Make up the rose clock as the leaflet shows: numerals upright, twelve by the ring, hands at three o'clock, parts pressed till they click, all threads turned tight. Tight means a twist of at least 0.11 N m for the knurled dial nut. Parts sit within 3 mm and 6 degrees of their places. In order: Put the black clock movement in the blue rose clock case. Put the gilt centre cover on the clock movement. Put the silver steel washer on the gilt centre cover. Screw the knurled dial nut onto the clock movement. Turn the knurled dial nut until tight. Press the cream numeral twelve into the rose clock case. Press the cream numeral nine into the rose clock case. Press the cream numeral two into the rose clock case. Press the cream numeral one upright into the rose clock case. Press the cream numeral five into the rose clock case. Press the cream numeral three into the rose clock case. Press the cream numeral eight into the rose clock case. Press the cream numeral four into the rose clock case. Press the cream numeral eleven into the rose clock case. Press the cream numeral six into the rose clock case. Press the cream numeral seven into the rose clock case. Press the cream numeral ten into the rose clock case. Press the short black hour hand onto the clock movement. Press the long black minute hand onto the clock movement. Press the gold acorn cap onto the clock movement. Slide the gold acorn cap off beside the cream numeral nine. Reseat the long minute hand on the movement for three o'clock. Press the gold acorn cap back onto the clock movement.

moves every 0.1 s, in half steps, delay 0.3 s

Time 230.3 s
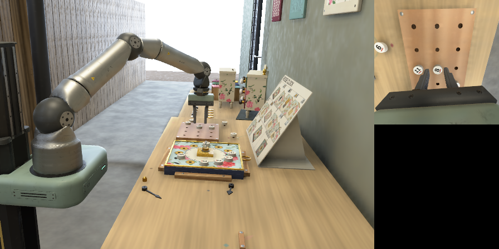C516 R514603616500600500400500502036e444518564

hold
hold
R498502502500490500500
R498504502500480500500
R498508500500472500500
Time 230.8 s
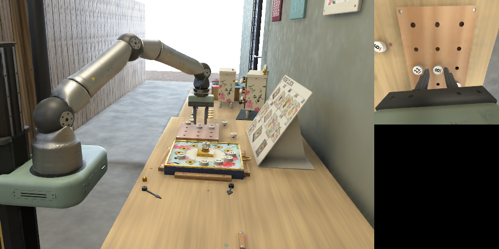C516 R514604616500600500400500502036e444518565

R496510500500466500500
R496516500500474500500
R498520500500486500500
R502516500
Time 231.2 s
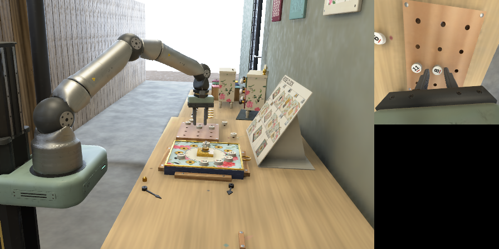C516 R513605617500600500401500485036e445518564

R500506500500500500464
R500500500
hold
hold
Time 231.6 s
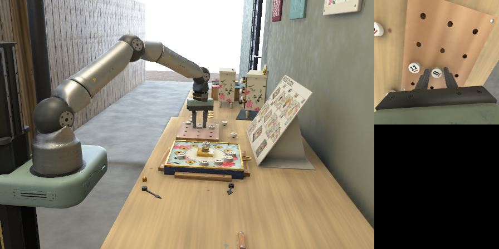C516 R513608617500600500403500475036e446519564

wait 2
R500488500
R501474494500498500500
R498464474500496500500
R494462447500494500500
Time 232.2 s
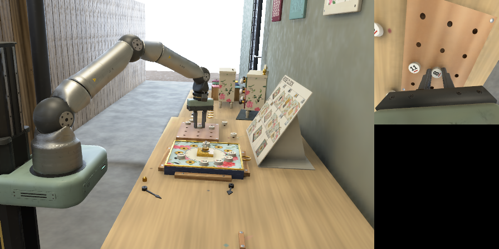C516 R513608617500600500403500476025e446519564

R491466419500492500500
R491474397498490500500
R489484387498488502500
R487488387500486502500
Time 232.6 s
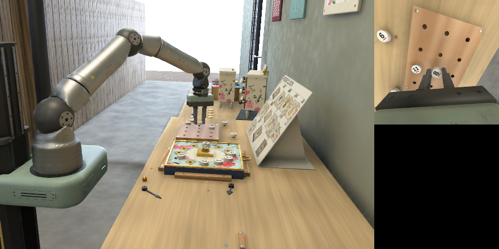C516 R512601611500600501404500473025e444512560

R487492387500488500500
R487496387498488500500
R487502387498488500500
R489504391500488500500e488468451
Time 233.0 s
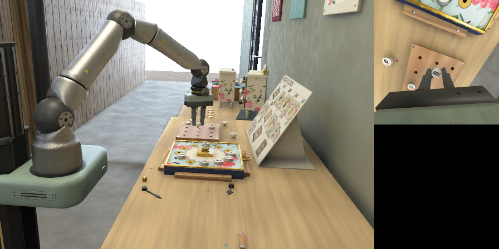C516 R510597587500600501406500465025e440497547

R489506397500488502500
R489512411498490502500
R495514437498494500500
R497514466500496500500
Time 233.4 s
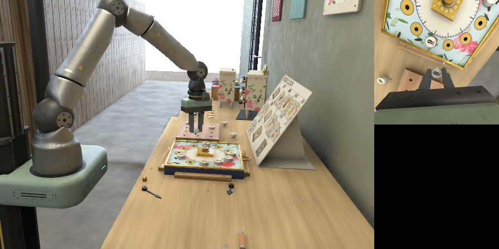C516 R507597562501600501410501456025e437488535

R499508486
hold
hold
hold
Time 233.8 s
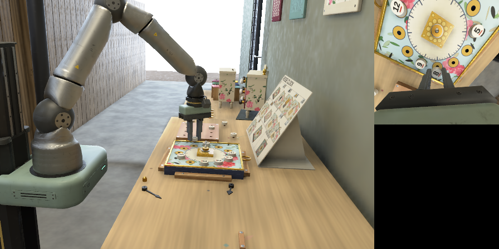C516 R506600548500600500413500451025e437486529

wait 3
R500508500
R500516500
R500520502
R500518502
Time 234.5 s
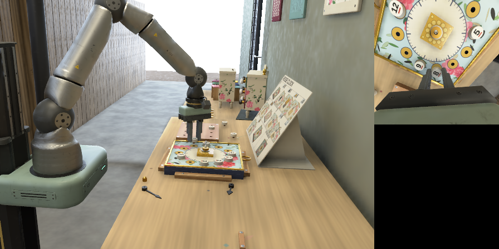C516 R506600548500600500413500451025e437486529

R500514500
R500512500
R500510500
R500514500498500500500
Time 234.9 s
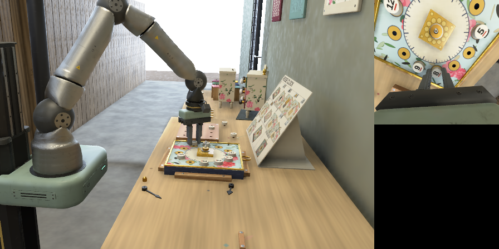C516 R506604548500600500413500451025e439487530

hold
hold
R500506500
R500500500
